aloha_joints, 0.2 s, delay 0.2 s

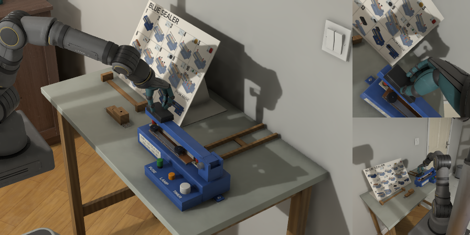R joints 48 16 2 90 34 52 -63, 448 -282 139, 0 0 -100, 100 2 0, 26, tips 13 20 106, 18 60 107, 3 57 106. Torso joints 417. Base. Camera -274 -1526 1018, 45 71 -54, 85 -53 0
[0.840, 0.278, 0.035, 1.577, 0.589, 0.911, -1.106, 0.33, 0.013, 0.020, 0.106, 0.018, 0.060, 0.107, 0.003, 0.057, 0.106, 0.417, 0.000, 0.000, 0.000]

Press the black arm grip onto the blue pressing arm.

[0.839, 0.276, 0.033, 1.572, 0.583, 0.919, -1.099, 0.30, 0.012, 0.023, 0.105, 0.018, 0.056, 0.106, 0.003, 0.062, 0.108, 0.417, 0.000, 0.000, 0.000]
